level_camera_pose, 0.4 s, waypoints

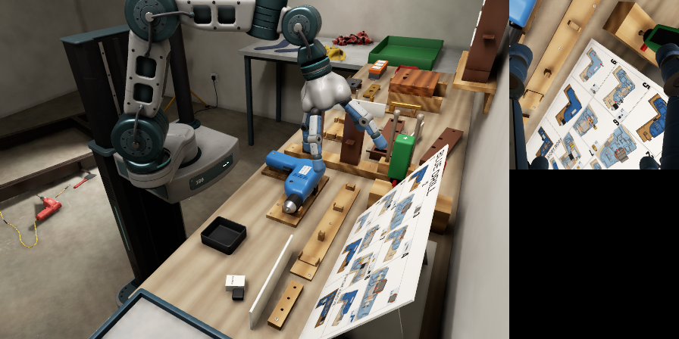R 178 377 665, 34 92 -18, 68 -38 -63, 160, tips 0 -93 158, 93 0 158, 0 93 158, -93 0 158. Base. Camera 624, -2 55 83, 100 3 0
R544594416534592482568462437160t500500500i500500500m500500500r500500500 B500500500

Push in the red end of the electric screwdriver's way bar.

R565597428539591489575461447160
